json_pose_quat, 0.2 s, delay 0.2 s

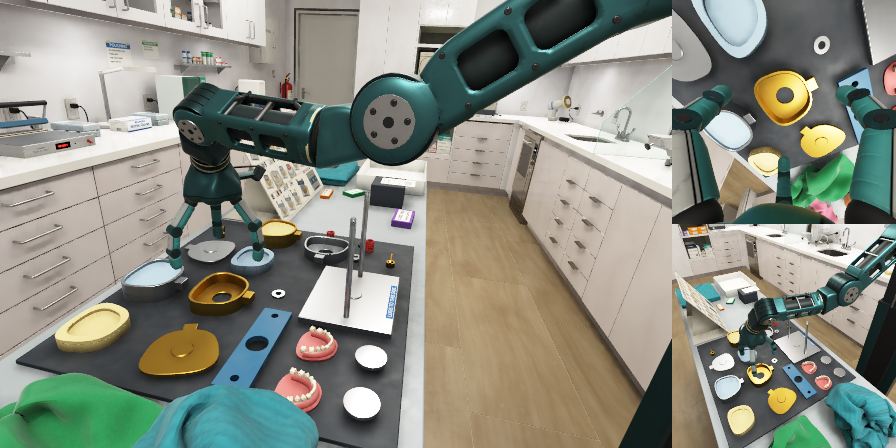R 617 -212 995, 0 0 -100, -40 92 0, 130, tips 0 -73 152, 64 37 152, -64 37 152. Base. Camera 362 345 1287, 8 -92 -38, -99 -11 5
{"arm": {"position": [0.617, -0.212, 0.995], "rotation": [0.002, 0.202, -0.979, -0.001], "gripper": 0.130, "thumb": [0.000, -0.073, 0.152], "index": [0.064, 0.037, 0.152], "middle": [-0.064, 0.037, 0.152]}, "base": [0.000, 0.000, 0.000]}

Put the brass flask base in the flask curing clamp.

{"arm": {"position": [0.617, -0.212, 0.955], "thumb": [0.000, -0.074, 0.152]}}
